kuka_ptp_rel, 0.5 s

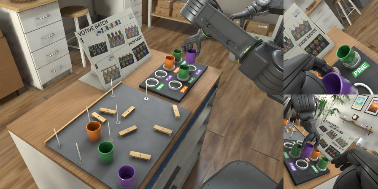R joints 82 72 -84 94 138 -52 -46, 520 -258 186, -3 44 -90, 59 73 34, 81, tips 13 -10 103, 18 89 104, 3 90 105, -11 90 102, -24 88 86. L joints 110 6 -122 92 72 -72 112, 558 -5 118, 0 1 -100, -93 -36 0, 45, tips 12 -6 105, 21 -64 105, 5 -65 105, -8 -36 47, -18 -35 43. Torso joints 633. Base. Camera -129 807 662, 63 -46 -62, -59 -81 1

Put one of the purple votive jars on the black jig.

R: PTP_REL {A1 0.05, A2 0.02, A3 0.02, A4 -0.01, A5 0.01, A6 -0.06, A7 0.04}
L: PTP_REL {A1 -2.04, A2 -1.59, A3 -1.05, A4 -1.50, A5 -1.31, A6 0.80, A7 1.35}
L: GRIP(30.8)
